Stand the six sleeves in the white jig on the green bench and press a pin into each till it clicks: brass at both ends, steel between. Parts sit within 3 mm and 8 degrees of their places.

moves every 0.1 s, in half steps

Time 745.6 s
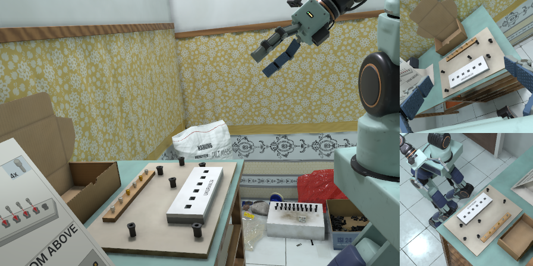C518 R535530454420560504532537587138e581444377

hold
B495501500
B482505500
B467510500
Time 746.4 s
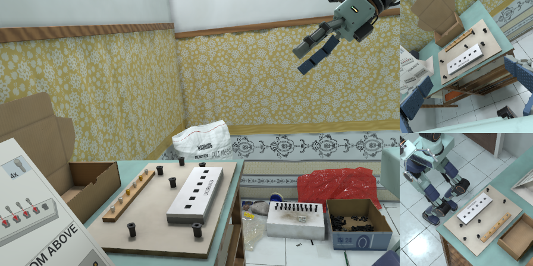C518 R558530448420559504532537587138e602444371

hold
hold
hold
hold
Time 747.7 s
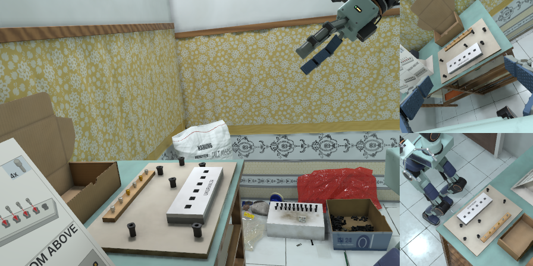C518 R558530448420560504532537587138e600444371

Re478502504
Re482502504
Re482502504
R500498500e479502506
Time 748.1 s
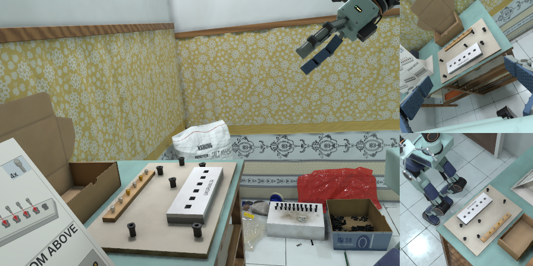C518 R558530448420560504532537587138e595444372

Re477502506
Re477502506
R496502502500500500460
R484506503502502500460
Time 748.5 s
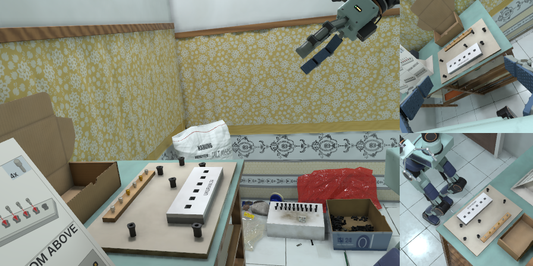C518 R558530448420560504533537587138e591445373

R465514507502506500460
R439522512504512498460
R418530519506518497460e475508472
R404536519509524495460e467510463
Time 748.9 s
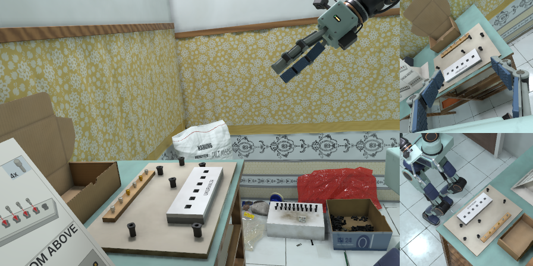C518 R546535451421560512539534585092e588445370

R400538521509528495460e470512459
R398538521511532495460e476512460
R398538521511534493468e471512463
R400536519511536491500e466512473
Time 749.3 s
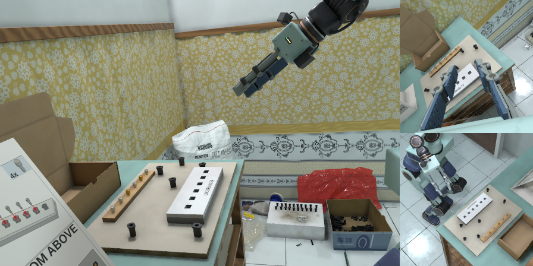C518 R524543456429562532558527577034e583447363

R400536519511536491500e456516480
R402534519509536491500e428528473
R404536519509536489500e399546463
R402540517509536489500
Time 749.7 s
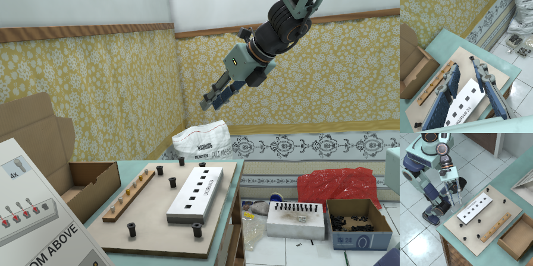C518 R502551461445564554578517560031e569453358

R402544517507534489500
R402544519507532489500
R404544521505530490500
R412546518503526492500e425546547
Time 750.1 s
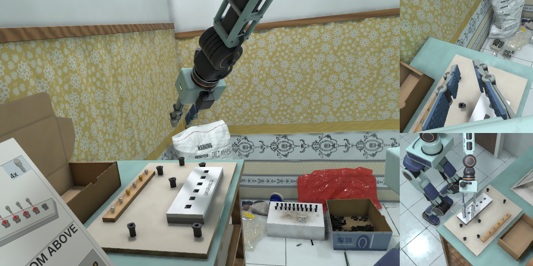C518 R481561465466565568592506540031e551462363

R422548517503524494500e416568516
R428558513503520494500e409592490
R437566512503516494500e412606478
R457558508502512496500e436590478
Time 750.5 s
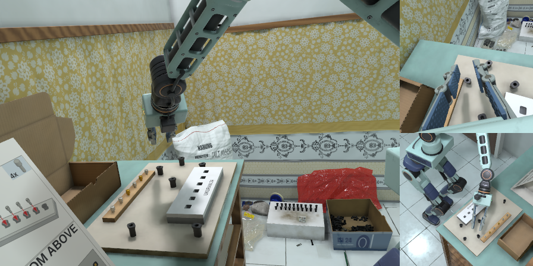C518 R466573468481566573597501524031e532480364

R478542500502506498500e465556487
R494518499e487524493
R500506500
hold
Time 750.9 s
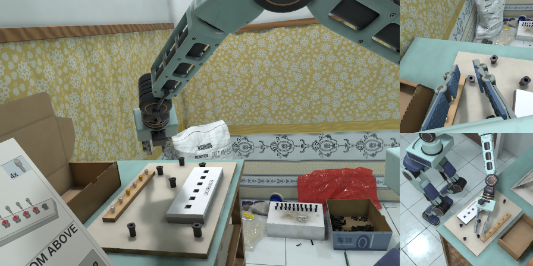C518 R464579468484565574598500522031e528488362

hold
hold
hold
R500512502502500500500
R498526502506500501500
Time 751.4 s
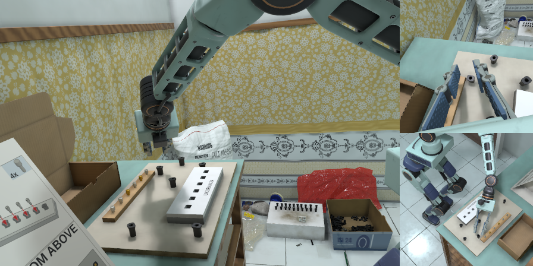C518 R464580469483565575598500522031e527488361

R498544500512498503500e478550472
R500554498516498503500e477566462
R500546498
R500528498504498500500
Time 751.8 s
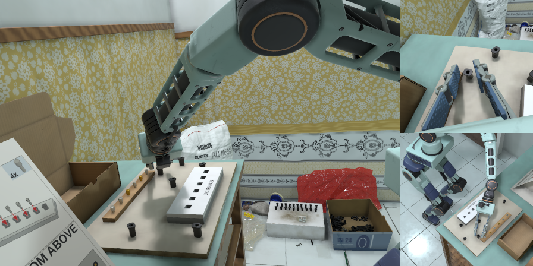C518 R463590469482558580597500523031e523500355

R500510500
hold
hold
R502500502500500500469
hold
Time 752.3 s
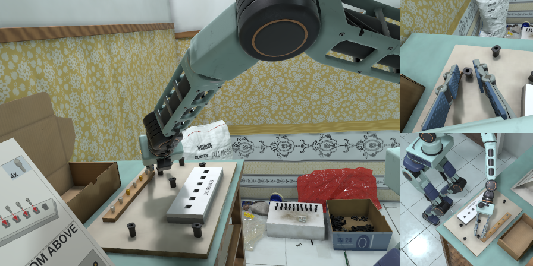C518 R464591469481558580597500524031e522502354

R500500500
hold
hold
hold
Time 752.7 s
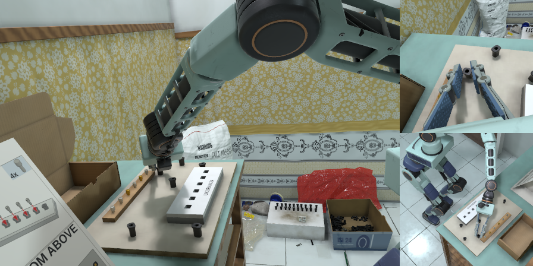C518 R464591469481557580597500524020e522502354

R500498500
R500486500e505482509
R502470498500498500500e511466509
R507454489500486500500e525452490
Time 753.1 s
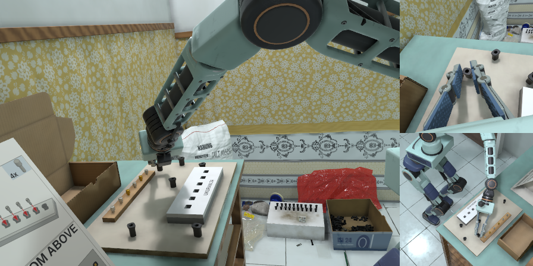C518 R464587468479557579597500525020e524498355

R511444473500472500500e537450465
R518454459500466500500
R521470452500462500500
R521486450500462500500e524526418
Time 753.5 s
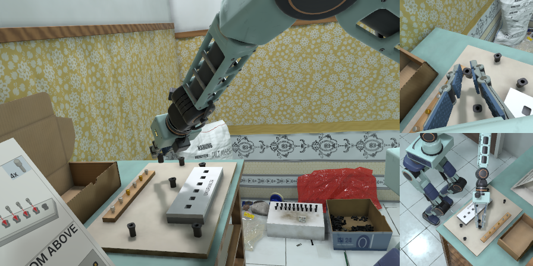C518 R467578459459558571587500550020e531491345

R521494450500462500500e515544423
R521498452500460500500e510546439
R518498455502460502500e506538460
R518500457502460500500e500528478
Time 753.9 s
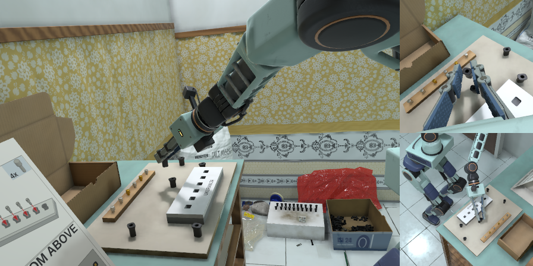C518 R472578450443558558571500570020e534499332

R518500457500460500500e498506496
R516500459500460500500e493498511
R516500461500460500500
R516500461500460500500
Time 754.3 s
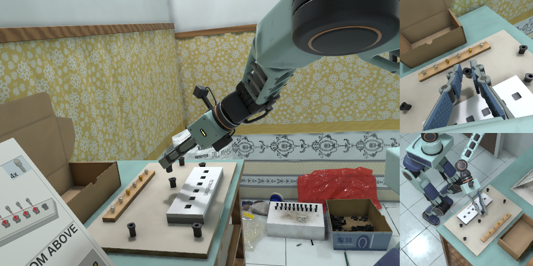C518 R475577440428558539548499588020e533501332

R516500459500460500500
R516502459498460500500
R516502459498460500500
R516502457498460500500
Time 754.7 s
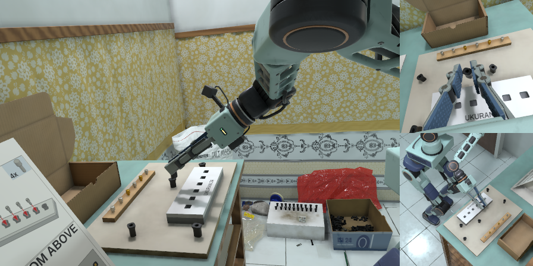C518 R480577430420558514517500599020e530500339

R516502453500460500500e480504540
R519502450500458500500e479512536
R519504448500460500500e483508537
R519512446498462500500e490482543
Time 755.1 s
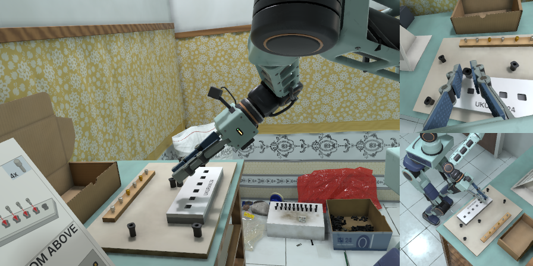C518 R484578419419558490488499599020e526501345

R519518446498466500500e494480540
R514522461500476500500e492498523
R506524476500488500500e491512511
R503516492
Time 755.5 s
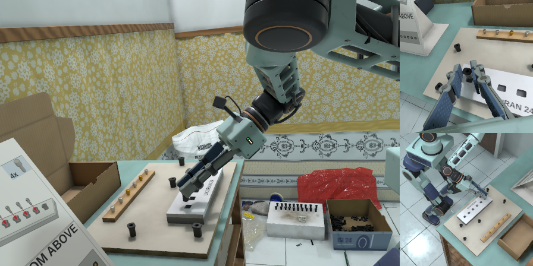C518 R486582411421557479474500597020e525500350

R500508498500498500500
R500502500
hold
hold
R502502500
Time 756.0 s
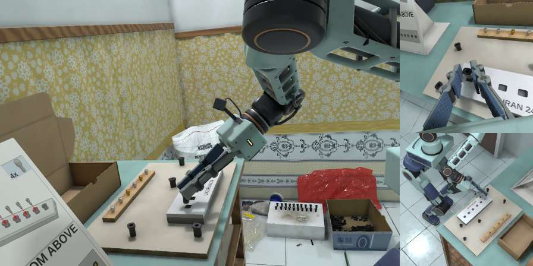C518 R486583411421557478473500596020e524501350

R502504500500498498500
R502508500
R500510500498498500500e497496516
R500512500498498500500e498490520
